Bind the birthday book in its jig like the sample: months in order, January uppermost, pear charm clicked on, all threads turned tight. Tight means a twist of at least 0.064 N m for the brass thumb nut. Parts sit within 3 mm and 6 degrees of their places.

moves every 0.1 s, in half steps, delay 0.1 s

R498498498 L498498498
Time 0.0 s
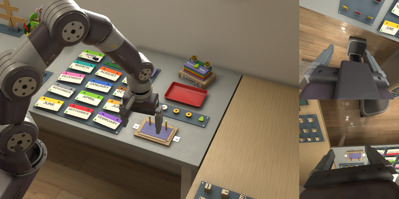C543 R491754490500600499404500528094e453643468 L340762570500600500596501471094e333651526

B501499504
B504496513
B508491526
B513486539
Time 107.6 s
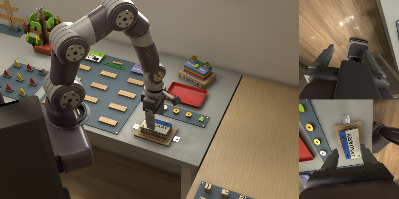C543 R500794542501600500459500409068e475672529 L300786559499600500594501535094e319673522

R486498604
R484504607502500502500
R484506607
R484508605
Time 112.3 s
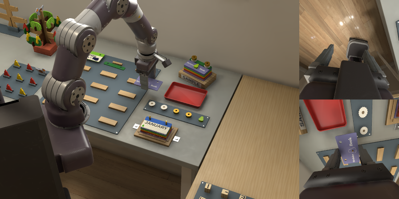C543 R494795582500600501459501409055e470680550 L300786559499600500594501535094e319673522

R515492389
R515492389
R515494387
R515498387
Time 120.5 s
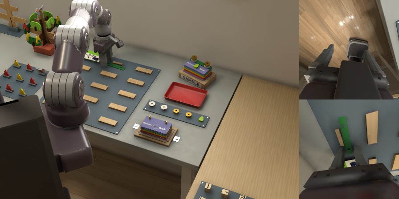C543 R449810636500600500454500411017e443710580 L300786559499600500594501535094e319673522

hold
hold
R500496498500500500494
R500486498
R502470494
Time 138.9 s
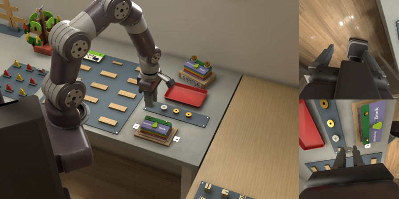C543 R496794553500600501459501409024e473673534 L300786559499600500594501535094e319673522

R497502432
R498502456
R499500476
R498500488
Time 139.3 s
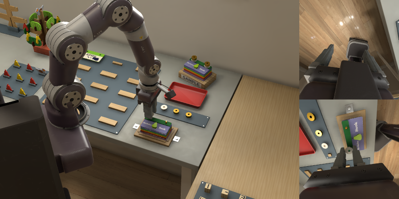C543 R496794543500600500459500409024e473672529 L300786559499600500594501535094e319673522

hold
R500498496
hold
R500498498
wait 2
R496500500
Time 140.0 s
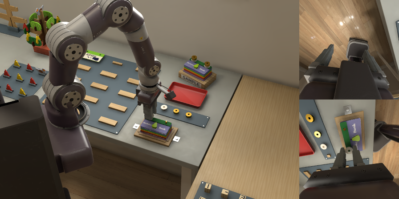C543 R496794543500600500459500409024e473672529 L300786559499600500594501535094e319673522

R494502502
R496506502
R498510500
R500512498
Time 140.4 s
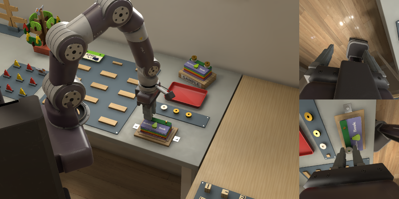C543 R495796543500600500459500409024e474673530 L300786559499600500594501535094e319673522

R500512498
R498510498
hold
R500500498
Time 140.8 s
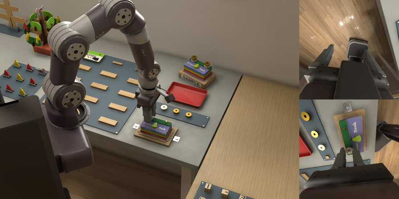C543 R495798543499600500459500409024e475675530 L300786559499600500594501535094e319673522

hold
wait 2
R500498498500498500516
hold
hold
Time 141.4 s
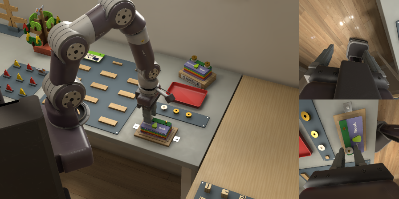C543 R495798543499600500460500408040e475675530 L300786559499600500594501535094e319673522

hold
R500492498
R500484500
R506476510
R517474531
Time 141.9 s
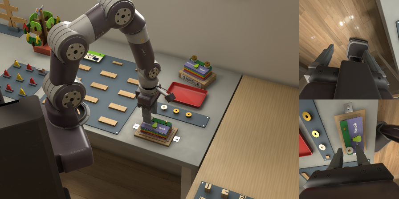C543 R495796544500600500460500408040e474673530 L300786559499600500594501535094e319673522

R532484553
R541502570
R543516572502502500500
R537526564
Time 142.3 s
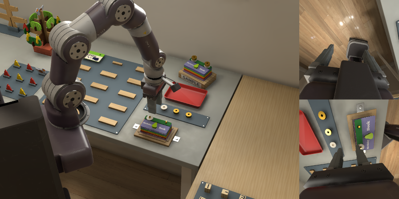C543 R503795557499600499460499409040e477677537 L300786559499600500594501535094e319673522

R528526547
R519520529
R509512514
R504504506
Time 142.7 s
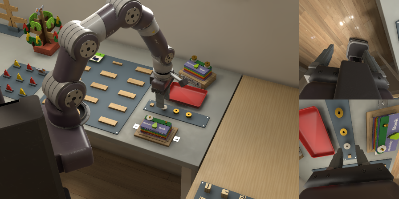C543 R508800565499600500459500409040e480683542 L300786559499600500594501535094e319673522

R502500502
hold
hold
hold
hold
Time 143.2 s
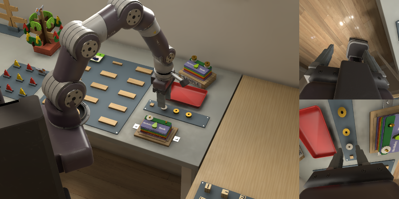C543 R508800565500600500459500409040e480683542 L300786559499600500594501535094e319673522

hold
R498510498
R498522496
R498528496
R500526498
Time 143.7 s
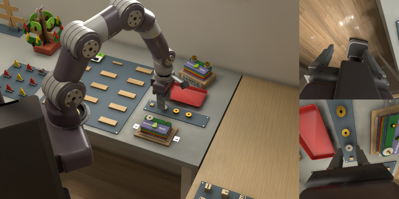C543 R508804565499600500459500409040e482686543 L300786559499600500594501535094e319673522

R498518498
R498506498
R500500498500500498500
R500498498
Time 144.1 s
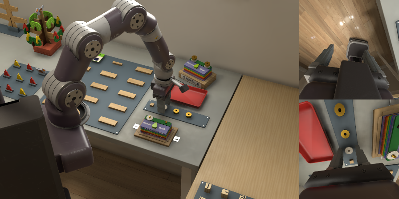C543 R508807565500600500459500409040e482688544 L300786559499600500594501535094e319673522

R498498498500500500480
hold
hold
hold
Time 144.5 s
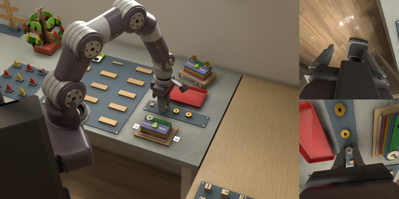C543 R508807565500600500459500409024e482688544 L300786559499600500594501535094e319673522

R500490498
R500478498500500500494
R500460488
R501440472
R502438444
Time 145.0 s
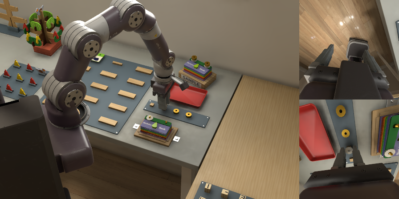C543 R508802564500600500459500409024e480682541 L300786559499600500594501535094e319673522

R506456412
R506480396
R506494398
R505500416
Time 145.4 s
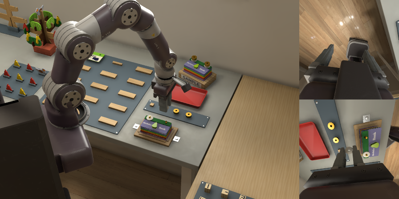C543 R510794545500600501459501409024e480675528 L300786559499600500594501535094e319673522

R504502442
R501502466
R499500482
hold
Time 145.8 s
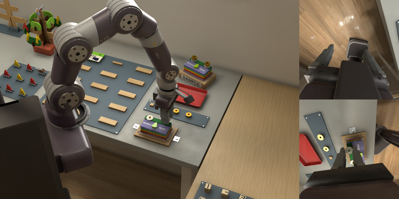C543 R510794537500600500459500409024e481675524 L300786559499600500594501535094e319673522

hold
hold
R500498498
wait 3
R496500500
R492504504
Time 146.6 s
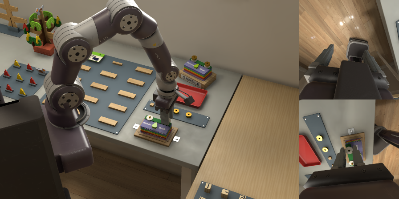C543 R510794536500600500459500409024e481675524 L300786559499600500594501535094e319673522

R494508502
R498510500
R500512498
R498514498
